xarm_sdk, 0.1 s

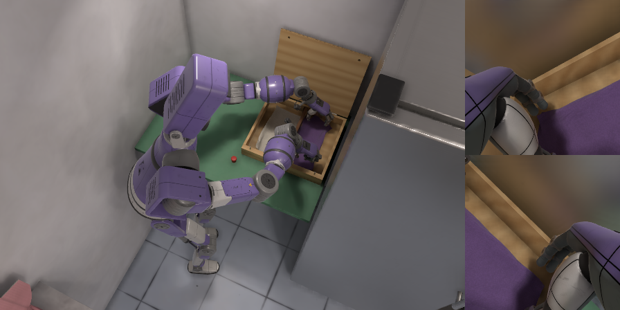R 517 139 75, 0 0 -100, 97 -23 0, 56, tips 15 11 124, 24 82 126, 6 83 125, -10 40 66. L 595 323 75, 0 0 -100, -95 31 0, 63, tips 15 -8 125, 24 -86 126, 7 -86 125, -10 -40 66. Base. Camera 187 -711 1687, 1 48 -88, 100 -5 -2
right.set_servo_cartesian([516.8, 139.4, 75.0, -179.9, -0.2, 76.8])
right.set_gripper_position(497)
right.move_thumb(15.0, 11.2, 124.3)
right.move_index(23.8, 82.2, 125.5)
right.move_middle(6.5, 82.6, 125.3)
right.move_ring(-10.0, 40.5, 66.1)
left.set_servo_cartesian([595.5, 322.7, 75.0, 179.8, 0.1, -108.1])
left.set_gripper_position(560)
left.move_thumb(15.2, -7.6, 124.7)
left.move_index(24.1, -86.0, 125.6)
left.move_middle(6.7, -85.7, 125.2)
left.move_ring(-9.9, -40.3, 66.2)
base.move(0.0, 0.0, 0.0)

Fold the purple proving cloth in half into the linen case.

right.set_servo_cartesian([516.0, 139.9, 47.0, -179.9, -0.1, 76.8])
right.set_gripper_position(496)
right.move_thumb(15.0, 11.0, 124.3)
right.move_index(23.7, 81.8, 125.5)
right.move_middle(6.4, 82.6, 125.2)
right.move_ring(-10.0, 40.4, 66.2)
left.set_servo_cartesian([595.5, 322.7, 47.0, 179.8, 0.1, -108.2])
left.set_gripper_position(561)
left.move_thumb(15.3, -7.6, 124.7)
left.move_index(24.0, -86.7, 125.3)
left.move_middle(6.6, -85.9, 125.2)
left.move_ring(-9.9, -40.3, 66.3)
base.move(0.1, 0.0, 0.0)
